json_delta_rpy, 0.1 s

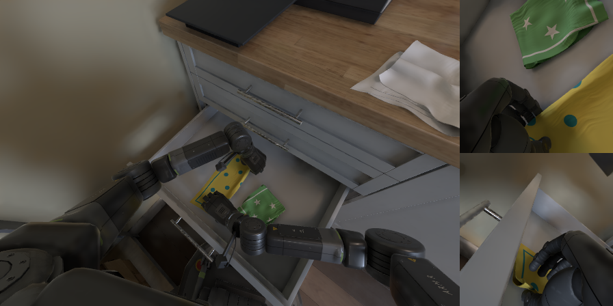R 291 153 501, 15 31 -94, 42 84 34, 26, tips 15 26 124, 21 67 125, 4 68 125, -12 67 121, -27 70 109. L 491 55 501, 30 23 -93, 36 87 34, 26, tips 15 -26 124, 21 -68 126, 4 -68 125, -12 -68 121, -27 -70 109. Base. Head 14 46. Camera 210 20 1154, 44 17 -88, 23 -97 -7

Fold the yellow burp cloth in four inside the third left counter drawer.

{"right": {"position": {"x": -3.3, "y": -7.4, "z": 0.1}}, "left": {"position": {"x": -2.8, "y": -5.0, "z": -0.1}}}
